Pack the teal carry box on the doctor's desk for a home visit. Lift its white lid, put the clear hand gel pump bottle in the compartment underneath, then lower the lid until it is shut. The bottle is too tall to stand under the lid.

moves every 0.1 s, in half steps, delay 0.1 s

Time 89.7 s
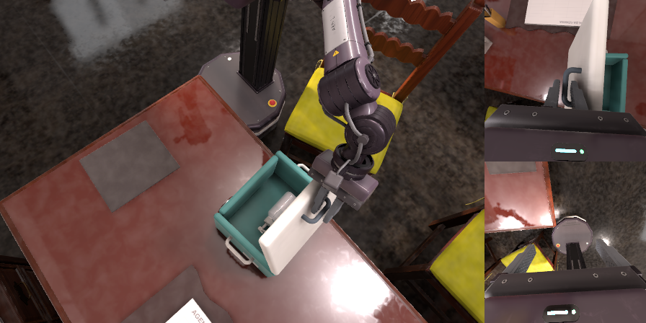C568 R446657440500600500437500577110e433594515 L544660286482587454429521568019e551616396

hold
hold
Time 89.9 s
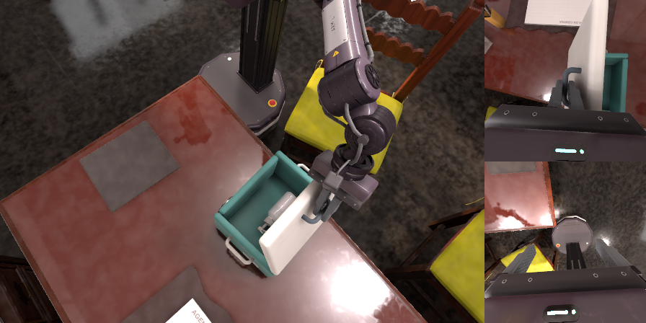C568 R446657440500600500437500577110e433594515 L544660286482587455430521568010e551616396

hold
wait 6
L484502523
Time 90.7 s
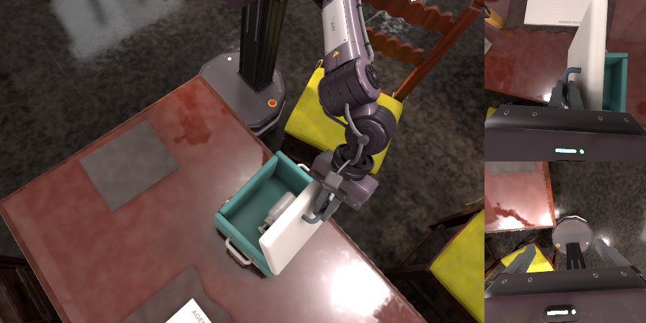C568 R446657440500600500437500577110e433594515 L544660286482587455430521568009e551616396

L464510540497496499500
L452520554497496499500e558500526
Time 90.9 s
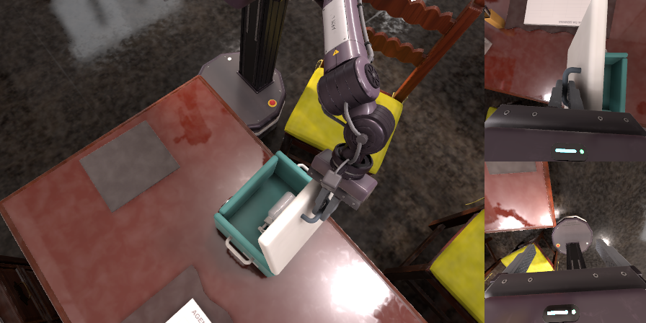C568 R446657440500600500437500577110e433594515 L543660288482587455430521568010e553615398

L447526557497498499500
L445536555497498499500
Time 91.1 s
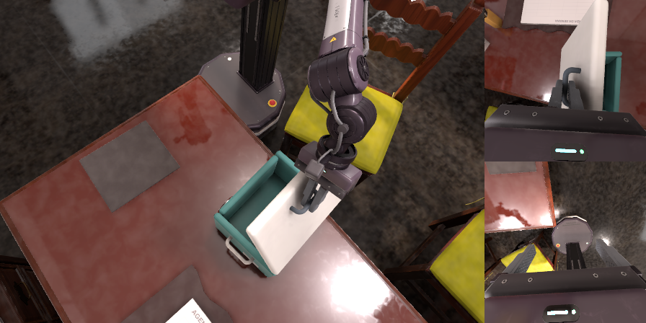C568 R446657440500600500437500577110e433594515 L537663293484587454430523568010e559614401

L445542555496498501500
L449550553496498501500
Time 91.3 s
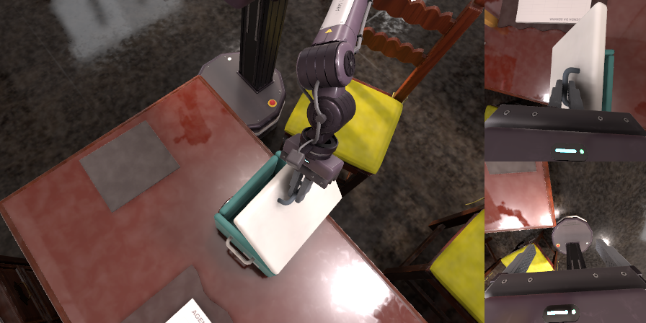C568 R446657440500600500437500577110e433594515 L531667299485587453430525567010e565616404

L454556547497498499500
L460564541497500499500
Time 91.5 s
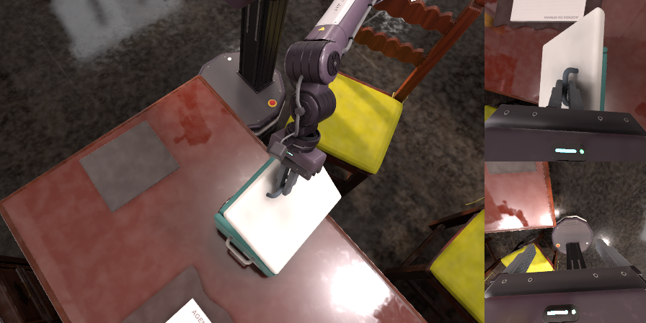C568 R446657440500600500437500577110e433594515 L526673304486586451430527567010e570618405

L467568537497500499500
L476564528497500499500
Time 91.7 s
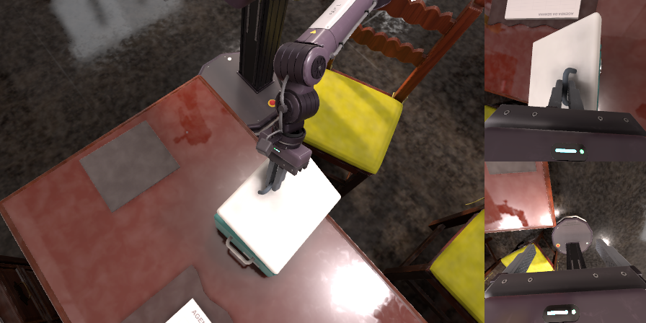C568 R446657440500600500437500577110e433594515 L521680308487586450431528566010e573621405

L481558522
L488550515500500500500
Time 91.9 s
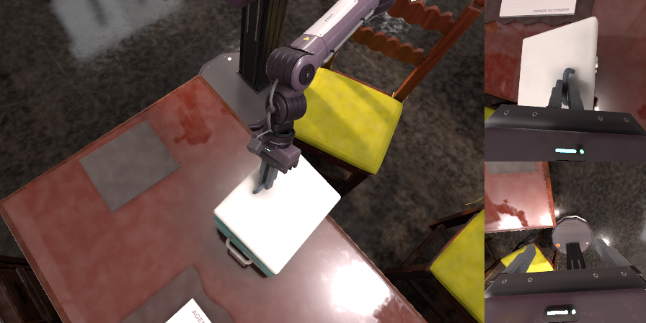C568 R446657440500600500437500577110e433594515 L519688311488585449431530566010e575624404

L492544513500500500500
L497532509500500500500
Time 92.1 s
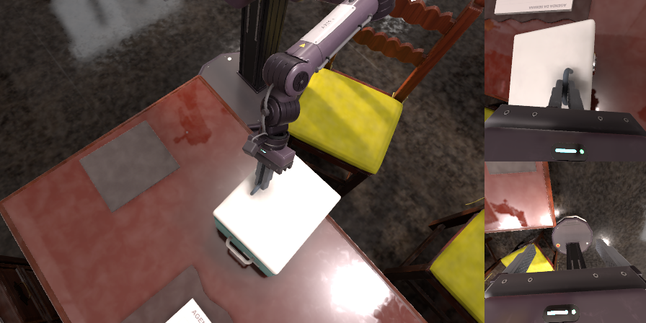C568 R446657440500600500437500577110e433594515 L517693312488585449431530566009e575627403

L497522507500500500500
L499510506
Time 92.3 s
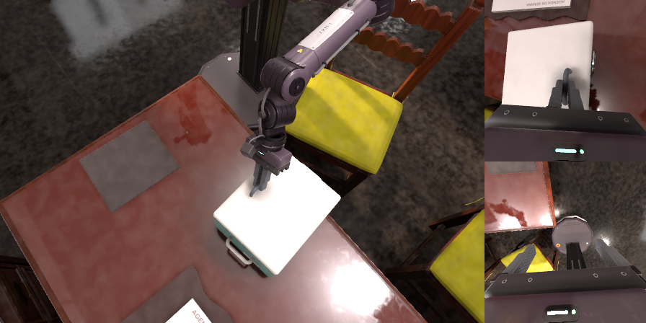C568 R446657440500600500437500577110e433594515 L516698313489585448431531565010e575628403

hold
hold
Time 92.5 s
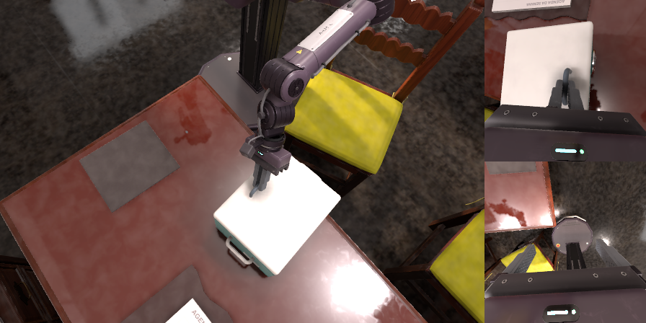C568 R446657440500600500437500577110e433594515 L516698313489584447431532565010e575628403

L499504506503500501510
L499500506503500501512
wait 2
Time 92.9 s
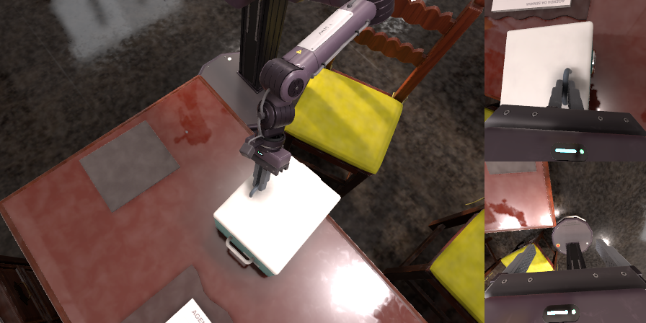C568 R446657440500600500437500577110e433594515 L516698313489584448431531565009e575628403

hold
L504496502500500500504
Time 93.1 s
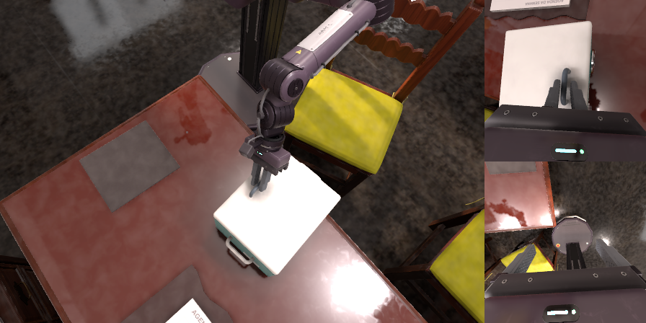C568 R446657440500600500437500577110e433594515 L516699313489585448431531565022e575628402

L506486508
L507470517500500500535
